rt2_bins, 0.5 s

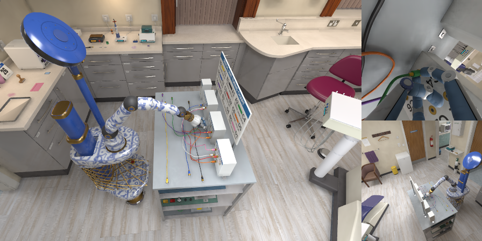R 752 23 949, 74 1 -67, 67 3 74, 17, tips 0 28 100, 8 0 143, -12 -6 142. Base. Camera 496 -793 1968, 6 65 -75, 100 -7 2

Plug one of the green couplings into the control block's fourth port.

0 111 121 149 128 136 124 252 128 128 128 128 128 128 128 128 128 128 128 128
